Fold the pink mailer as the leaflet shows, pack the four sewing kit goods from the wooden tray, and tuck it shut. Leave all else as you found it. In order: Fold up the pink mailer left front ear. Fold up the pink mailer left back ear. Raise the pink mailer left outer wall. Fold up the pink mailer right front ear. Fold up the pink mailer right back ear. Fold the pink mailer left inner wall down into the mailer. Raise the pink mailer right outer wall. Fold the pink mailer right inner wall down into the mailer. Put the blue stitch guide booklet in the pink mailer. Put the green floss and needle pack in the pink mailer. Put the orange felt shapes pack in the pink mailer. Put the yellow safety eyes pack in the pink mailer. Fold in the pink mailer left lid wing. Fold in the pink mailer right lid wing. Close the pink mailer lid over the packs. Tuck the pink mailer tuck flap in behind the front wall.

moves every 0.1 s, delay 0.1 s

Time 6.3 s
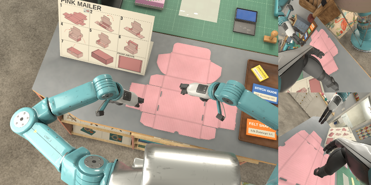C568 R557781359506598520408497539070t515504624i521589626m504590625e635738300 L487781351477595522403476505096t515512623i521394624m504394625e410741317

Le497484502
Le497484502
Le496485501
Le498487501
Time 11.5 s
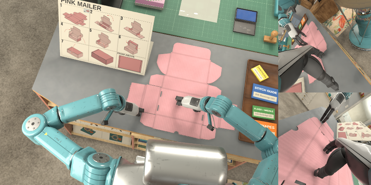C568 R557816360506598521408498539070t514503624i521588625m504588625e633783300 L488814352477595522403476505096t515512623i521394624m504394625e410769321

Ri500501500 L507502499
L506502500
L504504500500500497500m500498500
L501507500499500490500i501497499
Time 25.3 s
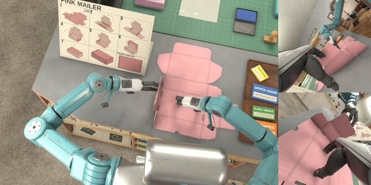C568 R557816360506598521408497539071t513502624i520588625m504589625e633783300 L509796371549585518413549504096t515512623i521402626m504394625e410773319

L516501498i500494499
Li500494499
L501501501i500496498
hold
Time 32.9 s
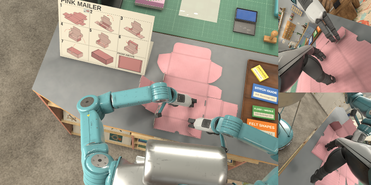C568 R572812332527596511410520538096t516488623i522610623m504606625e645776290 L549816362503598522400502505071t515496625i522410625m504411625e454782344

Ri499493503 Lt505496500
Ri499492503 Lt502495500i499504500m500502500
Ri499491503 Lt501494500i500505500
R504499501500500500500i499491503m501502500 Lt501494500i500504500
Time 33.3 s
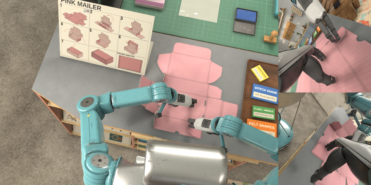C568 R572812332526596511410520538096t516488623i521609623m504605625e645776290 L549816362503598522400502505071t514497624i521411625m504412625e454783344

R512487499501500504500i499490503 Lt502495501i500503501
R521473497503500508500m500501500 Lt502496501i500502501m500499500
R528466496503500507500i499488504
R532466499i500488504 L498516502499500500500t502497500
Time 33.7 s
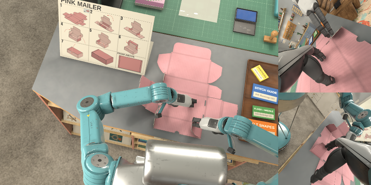C568 R576804331519597515409512539096t516488623i521608623m504607625e649772285 L549816362504598522400503505071t513497624i520411626m504412625e454783344

R536478510499500499500m500499500 Li501501500
R539492521498500497500i500503499
R539503529498500495500i500507498 Lt502496501
R536509534498500495500i500507498
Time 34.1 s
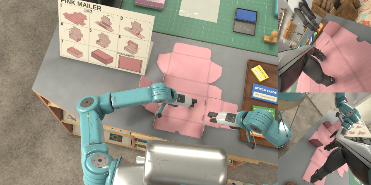C568 R594797337522597513409515538096t516488623i521602626m504606625e656764277 L549816362504598522400503505071t513498624i520411625m504412625e454783344

R531513539498500495500i500504499 Lt502497501
R527515542498500495500 Li501500500
R523516544498500495500 Lm500499500
R520517545498500495500
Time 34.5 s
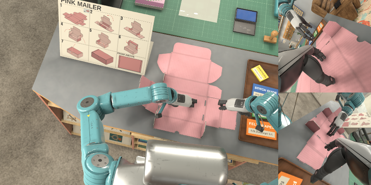C568 R605802352527596511410521538096t516488623i521605625m504606625e654765282 L549816362504598522400503505071t513498624i521411625m504412625e454783344

R520517545499500495500
R518516542499500496500
R512511527
R504505512
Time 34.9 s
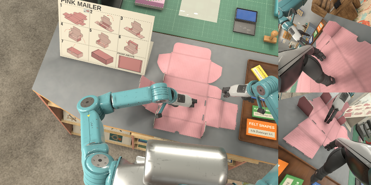C568 R613808368532594508411527537096t516488623i521605625m504606625e647767294 L549816362503598522400502505072t513498624i521411625m504411625e454783344

R501501503501501499500
hold
hold
R499507503
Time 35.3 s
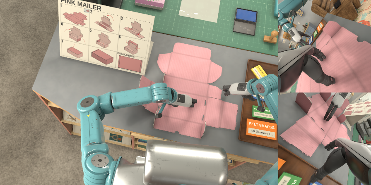C568 R613808369533594508412528538096t516488623i521605625m504606625e645767295 L549816362503598522400502505072t513498624i521411625m504411625e454783344

R499512503
R499514503
R498512503e500501500
R496509504
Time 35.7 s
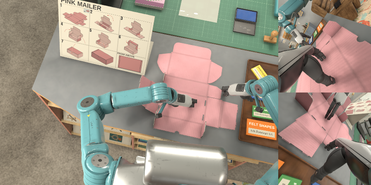C568 R612813370533594508412528538096t516488623i521605625m504606625e645769295 L549816362503598522400502505072t513498624i521411625m504411625e454783344

R494504504501500500500
R494503503i500502499
R495504502
R498506501502500506500i501504499
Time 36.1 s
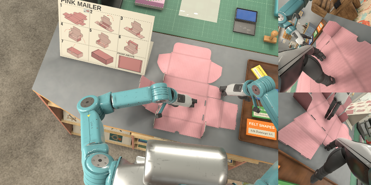C568 R610814371533594509412527538096t516488623i520602626m504605625e644769296 L549816362503598522400502505072t513498624i521411625m504411625e454783344

R501508500504500511500i501506498m500501500
R503507500504500511500i502508497m500502500
R501504501503499508500i502509497
R500500501503499507500i502509497
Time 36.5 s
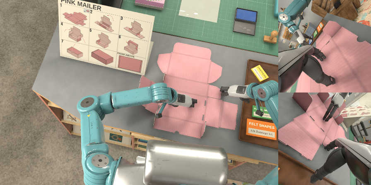C568 R611815370521597514409514539096t516488623i520602625m504606625e647771291 L549816362503598522400502505072t513498624i521411625m504411625e454783344

R499498501503500507500i502510497
R498496501503500507500i502510496
R497495502502500507500i501511496
R495494502503499509500
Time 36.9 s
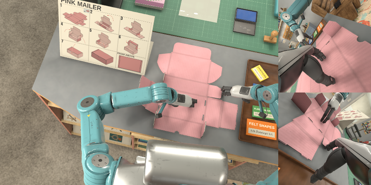C568 R611814370511598519408503540096t516488623i521602626m504606625e648772287 L549816362503598522400502505072t513498624i521411625m504411625e454783344

R493493502503499509500i502513495
R491491503502499506500
R488490504i502515494
R485490504i502515494
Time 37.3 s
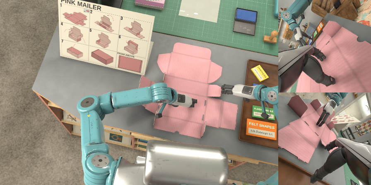C568 R609810371503597522408494539096t516488623i521603625m504606625e649773286 L549816362503598522400502505072t513498624i521412625m504411625e454783344

R485492505i501509496
R480494506499500499500i500503498
R474497508498500497500i500500499
R469499509497500494500i500498501
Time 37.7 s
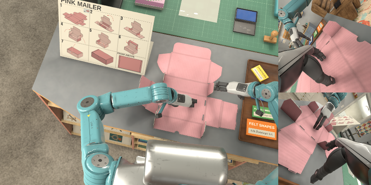C568 R600807373504598521408496539096t516488623i522614620m504606625e646772291 L549816362503598522400502505072t513498624i521411625m504411625e454783344

R468500509496500491500i500497502
R469503509495500488500i499496502
R471508509495500487500i499496501
R476514508496500489500i499496501
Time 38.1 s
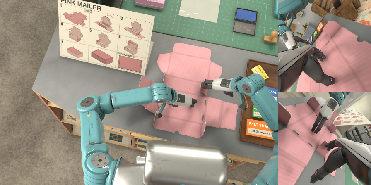C568 R588808376520597515409513539096t516488623i521608623m504606625e637771303 L549816362503598522400502505072t513498624i521411625m504411625e454783344

R482518507497500492500
R490514504498500495500i500497501
Ri500495502
Ri500495502
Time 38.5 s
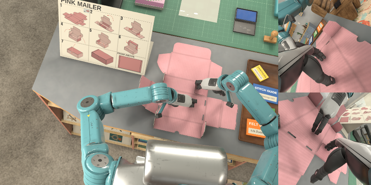C568 R583812377527595512410521538096t516488623i520604624m504606625e632771308 L549816362503598522400502505072t513498624i521411625m504411625e454783344

Ri501495502
hold
Ri501496501
R507497500500500502500t499505501i501491501m500494500
R516483498502500506500t499510501i501487500m500489500e517493488
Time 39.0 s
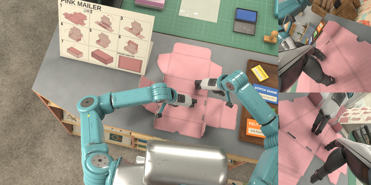C568 R582812377527596512410520538096t516488623i520602625m504606625e632771308 L549816362503598522400502505072t513498624i521411625m504411625e454783344

R522469497503500508500t500512501i500490500m500488500
R524463496501500506500t500513500i500491499m500488500
R517470500497498506500t500512500i500490500m500488500
R506482507493496509500t500512500i500489500m500488500
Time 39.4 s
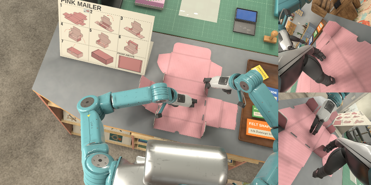C568 R590801375519597515409511539075t515501624i521588626m504593625e639767303 L549816362503598522400502505072t513498624i521411625m504411625e454783344

R497493512490495511500t500512500i500488500m500488500
R492500513488494512500t500511500i500488500m500488500
R490502513489494512500t500510500i500494500m500488500
R489504513489494512500t500509500i500496500m500495500
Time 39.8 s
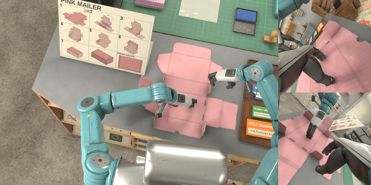C568 R589796378503600503405502531045t515515624i521573626m504578625e635765308 L549816362503598522400502505072t513498624i521411625m504411625e454783344

R489504514489495511500t500503500m500495500
R489504514489495511500t500503500
R492504511492496509500i500497499
R496503506496498505500t500507499i500495499m500497499
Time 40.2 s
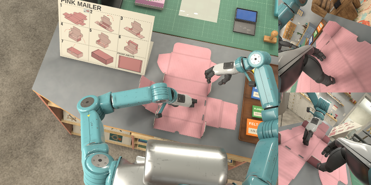C568 R584797382486598487403490524033t515522625i521569626m504570626e622763317 L549816362503598522400502505072t513498624i521411625m504411625e454783344

Rt500501500i500501500m500499500
hold
Rm500501500
Rt500499500i500501500
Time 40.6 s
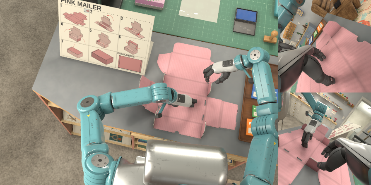C568 R583797383482597483404486522028t515525624i521569625m504569625e618761320 L549816362503598522400502505072t513498624i521411625m504411625e454783344

hold
R501502502
R501503503
hold
hold
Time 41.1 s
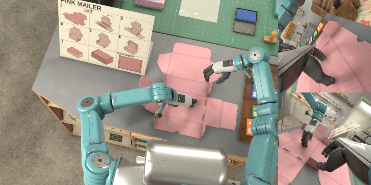C568 R583798383482597483404486523030t515524624i521569625m504569625e618761320 L549816362503598522400502505072t513498624i521411625m504411625e454783344

hold
R500512502
R500523502
R501528502
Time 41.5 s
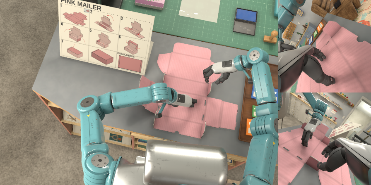C568 R583800384482597484404486523030t515524624i521569625m504569625e618762320 L549816362503598522400502505072t513498624i521411625m504411625e454783344

R501526501
R500517501
R500507502
hold
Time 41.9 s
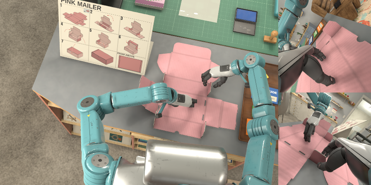C568 R583809383482597483404486523030t515524624i521569625m504569625e616766320 L549816362503598522400502505072t513498624i521411625m504411625e454783344

hold
hold
Rt500505500i500495500m500496500
hold
Rt500505500i500495500m500495500
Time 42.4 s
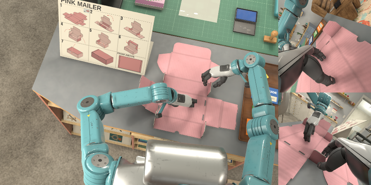C568 R583808384482597484404486523024t515528624i521566625m504566625e616766320 L549816362503598522400502505072t513498624i521411625m504411625e454783344

Rt500504500i500495500m500495500
Rt500504500i500495500m500495500
Rt500504500i500495500m500495500
Rt500504500i500495500m500495500
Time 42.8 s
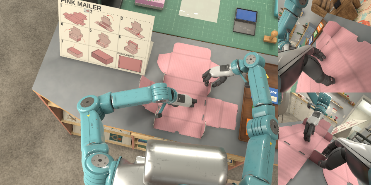C568 R583808384482597484404486523013t515532624i521560625m504561625e616766320 L549816362503598522400502505072t513498624i521411625m504411625e454783344

Rt500504500i500495500m500495500
Rt500504500i500495500m500495500
Rt500505500i500495500m500495500
Rt500505500i500494500m500495500
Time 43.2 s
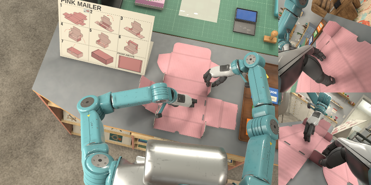C568 R583808384482597484404486523003t515537624i521554626m504554625e616766320 L549816362503598522400502505072t513498624i521411625m504411625e454783344

Rt500505500m500496500
Rt500505498i500496498m500499499
Rt501514494i499491495m500497497
Rt502522490i499487493m500494496
